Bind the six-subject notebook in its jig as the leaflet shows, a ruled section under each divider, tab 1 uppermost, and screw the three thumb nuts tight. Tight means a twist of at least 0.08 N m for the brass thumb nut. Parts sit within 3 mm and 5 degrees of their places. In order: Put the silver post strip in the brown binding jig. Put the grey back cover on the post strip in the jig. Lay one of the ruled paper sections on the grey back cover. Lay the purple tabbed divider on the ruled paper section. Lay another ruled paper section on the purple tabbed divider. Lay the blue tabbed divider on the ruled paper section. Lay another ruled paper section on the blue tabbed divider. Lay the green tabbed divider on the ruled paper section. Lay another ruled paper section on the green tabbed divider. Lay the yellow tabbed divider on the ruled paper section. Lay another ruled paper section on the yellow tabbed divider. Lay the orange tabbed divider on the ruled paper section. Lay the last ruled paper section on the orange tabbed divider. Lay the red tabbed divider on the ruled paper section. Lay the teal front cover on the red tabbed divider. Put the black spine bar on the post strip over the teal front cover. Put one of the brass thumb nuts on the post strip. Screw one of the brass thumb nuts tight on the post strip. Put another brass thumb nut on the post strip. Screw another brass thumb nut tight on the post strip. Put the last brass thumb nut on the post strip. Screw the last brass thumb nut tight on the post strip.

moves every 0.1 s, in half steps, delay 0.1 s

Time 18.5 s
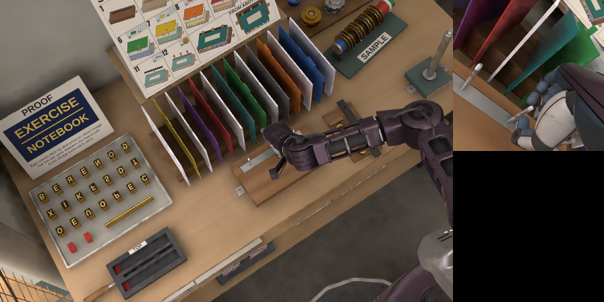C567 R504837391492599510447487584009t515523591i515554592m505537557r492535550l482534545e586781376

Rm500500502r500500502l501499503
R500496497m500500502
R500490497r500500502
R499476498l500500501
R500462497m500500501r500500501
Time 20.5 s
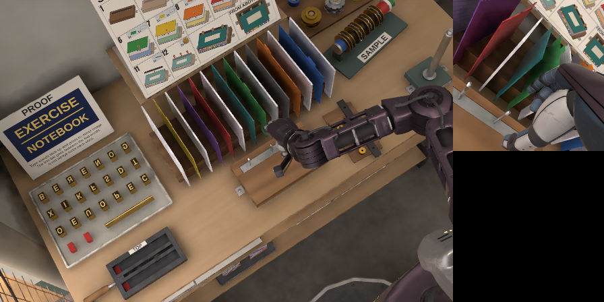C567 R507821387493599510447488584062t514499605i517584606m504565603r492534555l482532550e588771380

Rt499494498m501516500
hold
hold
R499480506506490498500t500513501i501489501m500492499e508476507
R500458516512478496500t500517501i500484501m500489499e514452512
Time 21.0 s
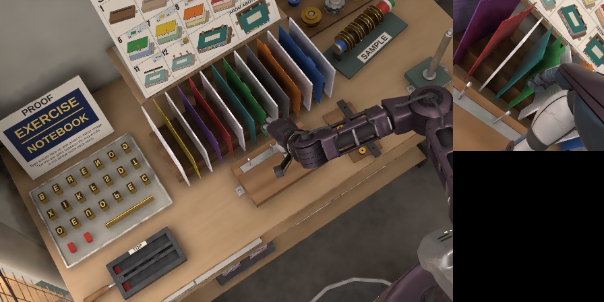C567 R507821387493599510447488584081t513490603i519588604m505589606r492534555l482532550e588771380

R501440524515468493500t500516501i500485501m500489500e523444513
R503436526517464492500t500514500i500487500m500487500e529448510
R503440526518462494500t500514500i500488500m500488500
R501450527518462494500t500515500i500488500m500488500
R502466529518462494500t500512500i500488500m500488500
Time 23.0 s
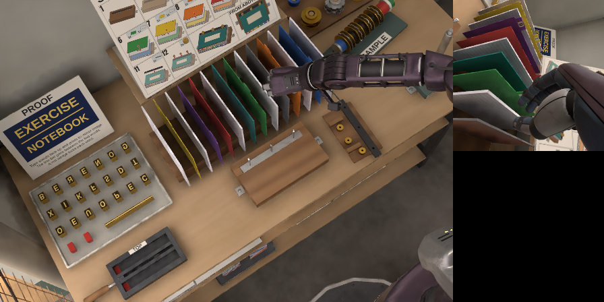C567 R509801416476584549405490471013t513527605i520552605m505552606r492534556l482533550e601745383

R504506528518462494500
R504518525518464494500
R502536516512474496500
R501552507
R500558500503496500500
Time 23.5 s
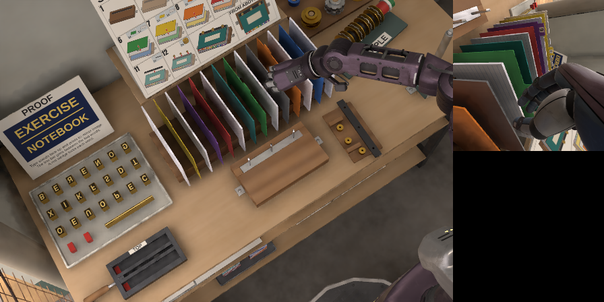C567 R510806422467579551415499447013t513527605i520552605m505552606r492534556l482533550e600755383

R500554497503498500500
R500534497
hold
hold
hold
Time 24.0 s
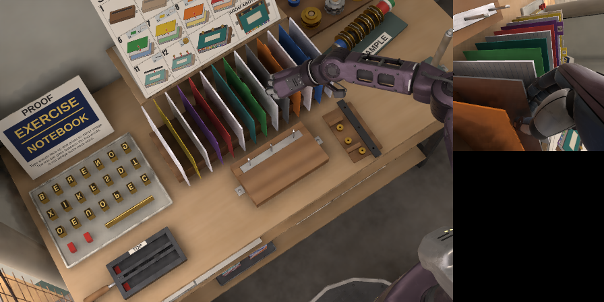C567 R510814422466579552416500446013t513527605i520552605m505552606r492534556l482533550e598762382

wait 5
Rt500505500i500495500m500494500
hold
Rt500505500i500494500m500494500
Rt500505500i500494500m500494500
Rt500505500i500494500
Rt500503500i500497500m500498499
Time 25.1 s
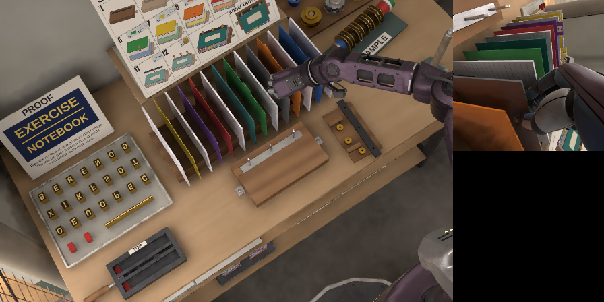C567 R510814422466579552416500446001t513532605i520546606m505546606r492534556l482533550e598762382

R500498497t502515493i498493496m499493495r500500499l501500499
Rt504529484i496487493m499487491r500500497l501500498
Rt506537476i495482489m498482488
Rt506535477m499483489l501500498
Rm499482489r500500498l501500498
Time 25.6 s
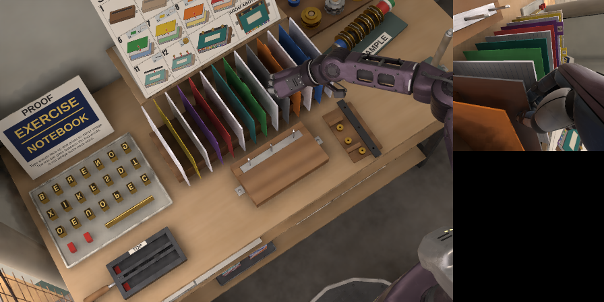C567 R510814422466579552416500446000t513535604i519544605m504544605r492534554l482533549e598762382

Rt505534478r500500498
Rr500500498l500500498
hold
Rr500500498l500500498
hold
R500496497
R500494497m498482488r500501498l500501499
R500490497
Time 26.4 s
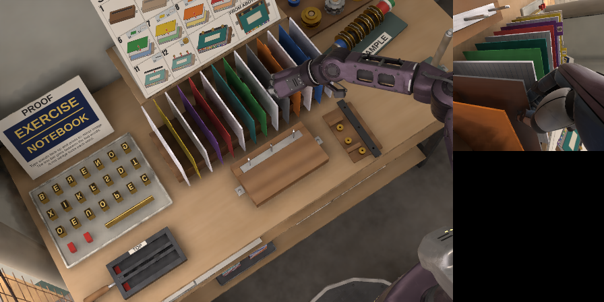C567 R510814422466579552416500446000t513535604i519544605m505544605r492534550l483533545e598762382

R500482497
R500458497
R500432497r499501499l500501499e508458504
R500402497e511442504
R499384496e507436502
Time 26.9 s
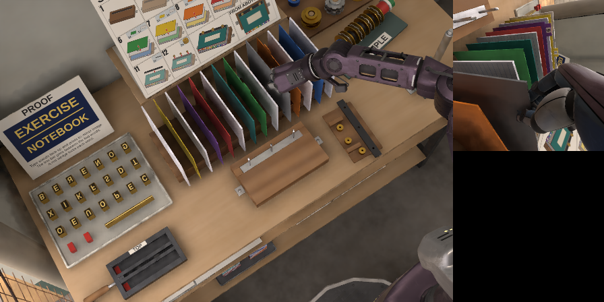C567 R510805422466579552416500446000t513535604i519544605m505544605r492535548l482534543e599758383

R499376496e507442499
R499374496e503442498
R501380494502498499500e503446495
R503392490506496498500e505452493
R508422478516488498500e518464494
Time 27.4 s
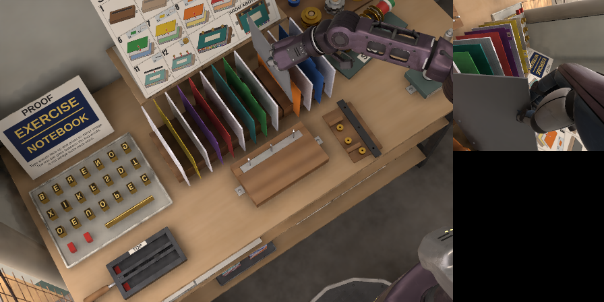C567 R510778422466579552416500445000t513535604i519544605m505544605r491535547l482535543e601744382

R512454467526482494500
R518482458533476494500
R518494455535474493500
R518500455535474493500
R516504456535474493500
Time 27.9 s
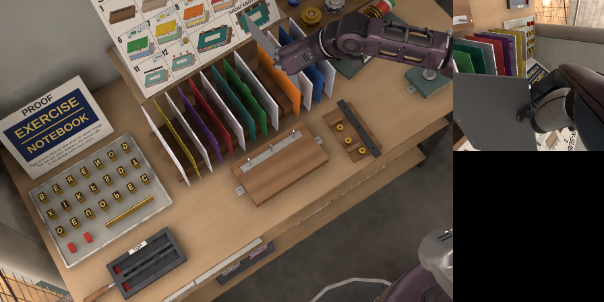C567 R513769416461569561425515436000t513535604i519544605m505544605r491535547l482535543e607738381

R516506456535474493500
R516510456535474493500
R518512455534474491500
R518516455532474492500
R519518457535472493500
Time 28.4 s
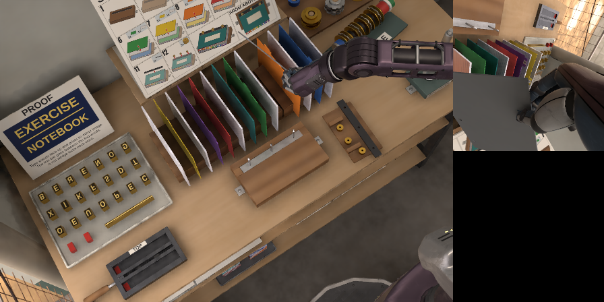C567 R517771405450551570443541429000t513535604i519544605m505544605r491535547l482535543e614738380

R518522458535472493500e528504493
R518524458535474493500e528504493
R518526458535474493500e528506493
R518528458533474494500
R518532458534474491500
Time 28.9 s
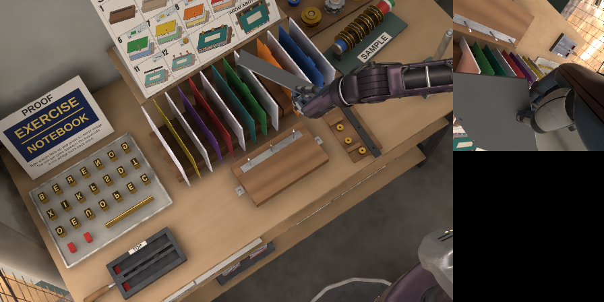C567 R521776396437534570461563433000t513535604i519544605m505544605r491535547l482535543e620740378

R516534459535474493500
R516536459535474493500
R517536461533474494500
R519536459535474493500
R519540459535474493500
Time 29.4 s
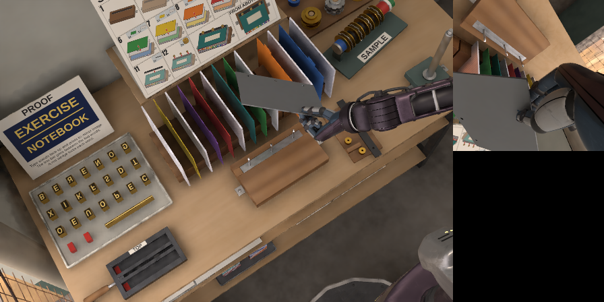C567 R525784387425520563478582447000t513535604i519544605m505544605r491535547l482535543e625743378

R517542461535474493500
R517546461535474493500
R517550461535474493500
R516562462533474494500
R515574465531476494500
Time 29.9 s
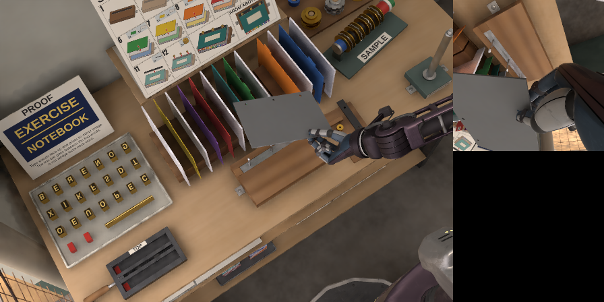C567 R529794378413509549492595470000t513535604i519544605m505544605r491535547l482535543e628749377

R514582469526480494500
R512588473523482494500
R510588477522484495500
R508582478518486496500
R506566485513492497500t504533479i496482491r500501499
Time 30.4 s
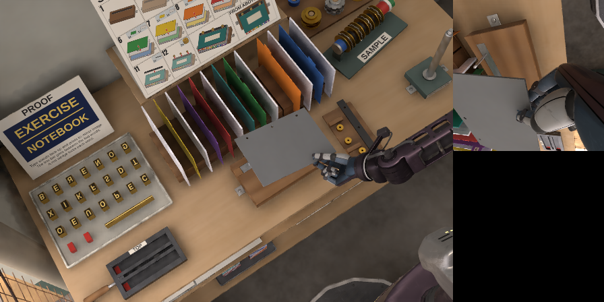C567 R531812372407504538499599487000t513535604i519544605m505544605r491535547l482535543e627760377

R503546490507496499500
R500524497
hold
hold
hold
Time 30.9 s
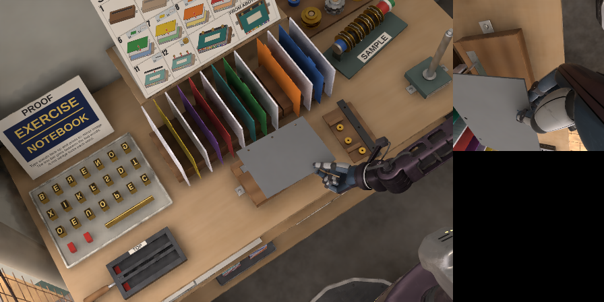C567 R532822370406503534501600493000t513535604i520544605m505544605r491536547l482535543e625766376

hold
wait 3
R499510498502498496500e491494505
R498520497501496492500e484498505
R498526497501496489500e483496508
R499526498501496489500
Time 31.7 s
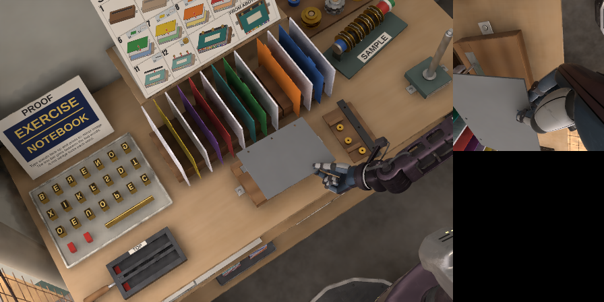C567 R532823370406505533503600494000t513535604i520544605m505544605r491536547l482535543e624766377

R499522498
R500520497500498497500
R500512497500494500500
R500506500500490500500
R499502498500502500500
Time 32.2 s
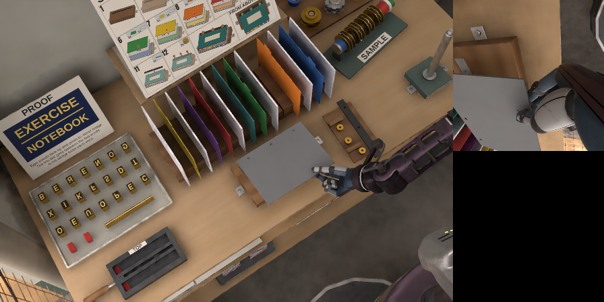C567 R532829369405509530508600494000t513535604i520544605m505544605r491536547l482535543e622767378

R498502497500516497500
R496498495499514496500
R498498497498500494500
R500510500498492497500
R500528500500494500500
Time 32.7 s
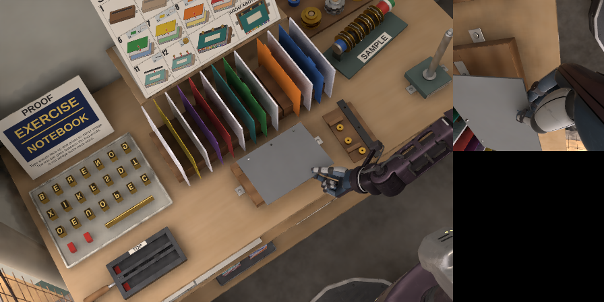C567 R531829369407512533510599493000t513535604i520544605m505544605r491536547l482535543e620767378

R502540499504498502500
R499542498505500503500
R499542498505500503500
R498540497504500502500
R500526497
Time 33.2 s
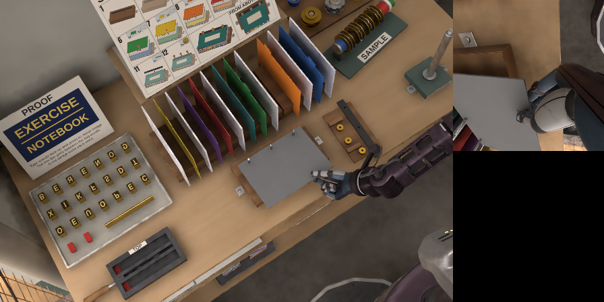C567 R532837370406510531509599495000t513535604i520544605m505544605r491536547l482535543e619772377

hold
R500500497501500502500
hold
hold
hold
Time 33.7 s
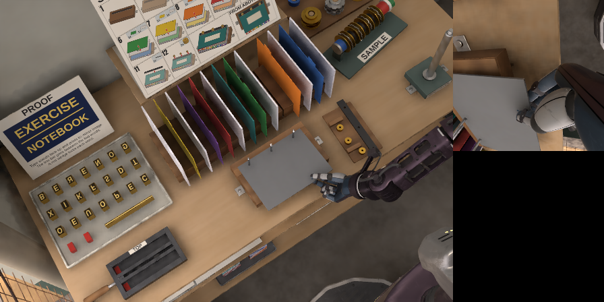C567 R532841369406509532508600497000t513535604i520544605m505544605r491536547l482535543e619775376

R499498498t501518492i498491496m499490495
Rt501500500i500499500m500499500
R499496498t500498500i500502500m500502500
R499494498t500497500i500504500m500504500
R500492497t500494500i500508500m500508500r500500501l500500501
R503494495t500493500i500507500m500507500r500497503l501498502
R510498487t500495500i500504500m500504500r500499504l500498504
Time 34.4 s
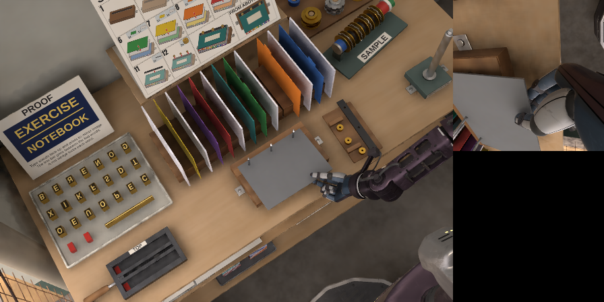C567 R532840369406509531508600497005t513531604i520549606m505548605r491536547l482535543e619775377

R518500478r500499503l500499503
R523498471i500499500r500500505l500500502
R525492470l500500501
R517478476r500500504l500500501
R510462487l500500501
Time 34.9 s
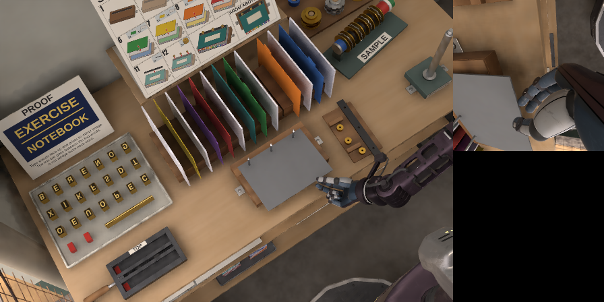C567 R536839365406509532508600497014t513526604i520553606m505552605r491534553l482533547e622775375

R495450504491506502500r500500501l501500501
R485446517482514504500l501500501
R477442526474522506500l500500501
R474440531469524506500l500500502
R472448535468526508500
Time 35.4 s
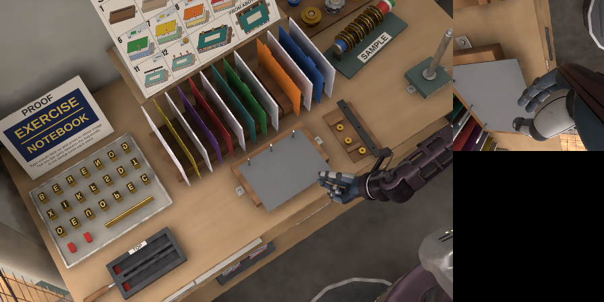C567 R535828366408510538506599487014t513526604i520552606m505552605r491534555l482533548e625769376

R472458535466528509500
R472470535466528509500
R472472535468526508500
R472474535468526508500
R472474535468526508500
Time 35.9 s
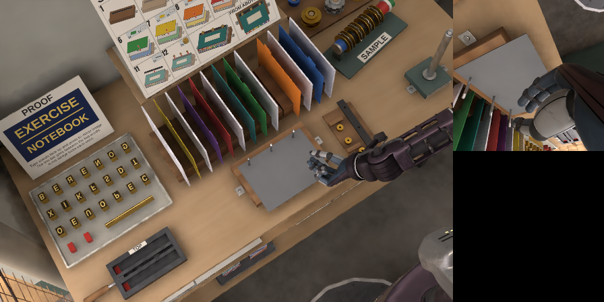C567 R529819375417517553494592461014t513526604i520552606m505552605r491534555l482533550e623763378

R472474535468528508500
R472474535468528508500
R472474535466528509500e481476508
R471474538466526509500e481474508
R473474537468526508500
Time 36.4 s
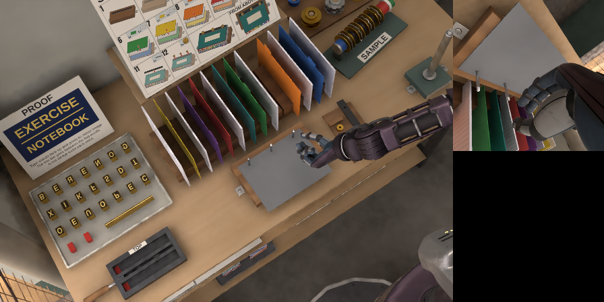C567 R523814385429528564477577441014t513526604i520552606m505552605r491534555l482533550e619759380

R473474537468526508500
R472472535468526508500
R472472535468526508500
R473474537468528508500
R473474537468528508500
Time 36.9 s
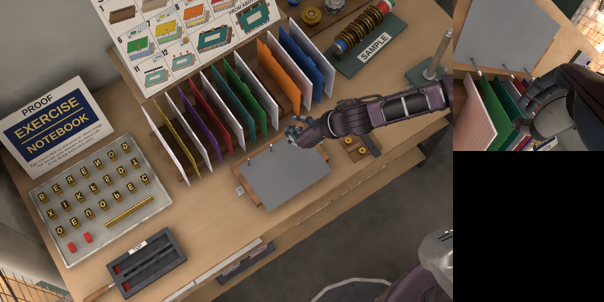C567 R517808394441542569459558430014t513526604i520552606m505552605r491534555l482533550e614754381

R473474537466526509500
R471472538466526509500
R473474537468526508500
R473476537468526508500
R473482537468526508500
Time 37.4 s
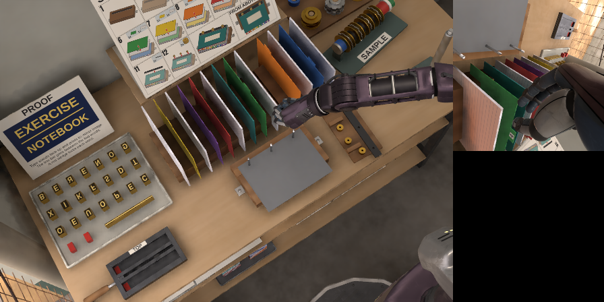C567 R511803403453557567440535428014t513526604i520552606m505552605r491534555l482533550e608752382

R471488538468528508500
R471494538468528508500
R474498538468528508500
R476506537468526508500
R476518534471524508500
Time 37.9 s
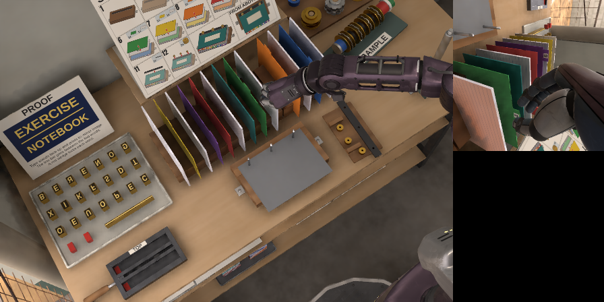C567 R506801411462570560425514436014t513526604i520552606m505552605r491534555l482533550e600753383

R483536524479516506500
R492552512490510503500
R498558501
R498554497e492526496
R499534496e492518499
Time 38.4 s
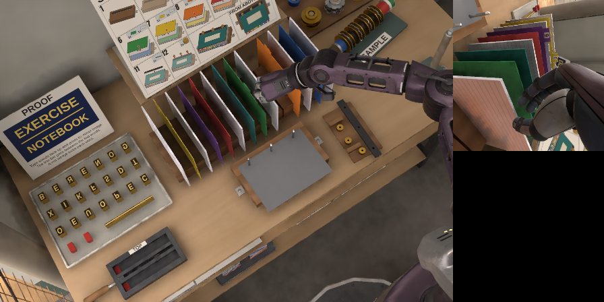C567 R502810418467579552416500446014t513526604i520552606m505552605r491534555l482533550e594760382

R500514497e497506500
hold
hold
hold
hold
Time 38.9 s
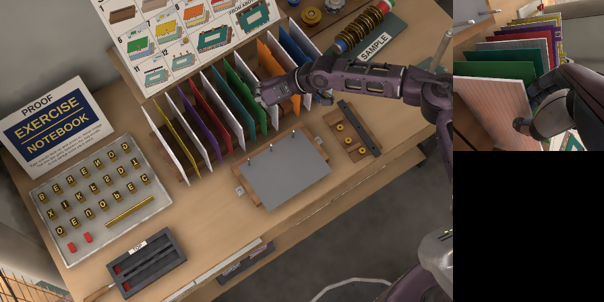C567 R502814417467579552416500446014t513526604i520552606m505552605r491534555l482533550e593762382

Rt500504501i500494500m500495500
hold
Rt500505500i500493500m500494500
Rt500506499i500493499m500494499
Rt500506499m500494499
